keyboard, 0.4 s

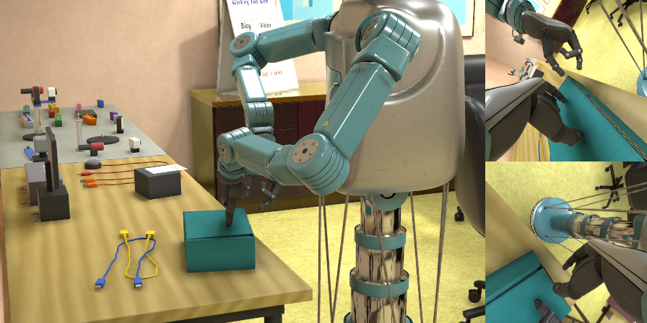R 21 527 1843, -48 66 -58, 80 60 1, 19, tips 15 23 124, 16 71 126, 6 43 74. L -43 539 1757, -18 98 0, 4 1 -100, 45, tips 15 -6 124, 15 -88 126, 6 -44 74. Base. Camera 1416, 0 23 97, 100 2 0

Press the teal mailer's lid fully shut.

L> d1 f6 x1 index 0 0 -1
